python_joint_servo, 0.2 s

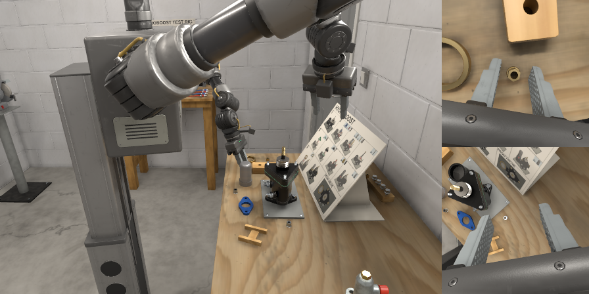R joints 123 34 -109 121 -56 8 -49, 509 -137 384, 27 33 -91, 77 -64 0, 56. L joints 63 62 -113 124 -27 -40 -85, 371 305 19, 31 -20 -93, -52 -85 1, 34. Torso joints 897. Base. Camera 155 -852 630, 9 91 -41, 99 -12 -3
right.servo_j([2.154, 0.600, -1.896, 2.108, -0.979, 0.148, -0.862])
right.gripper.move(0.056)
left.servo_j([1.099, 1.076, -1.976, 2.158, -0.478, -0.701, -1.480])
left.gripper.move(0.034)
torso.move(0.897)
base.move(0.000, 0.000, 0.000)

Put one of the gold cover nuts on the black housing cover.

left.gripper.move(0.000)
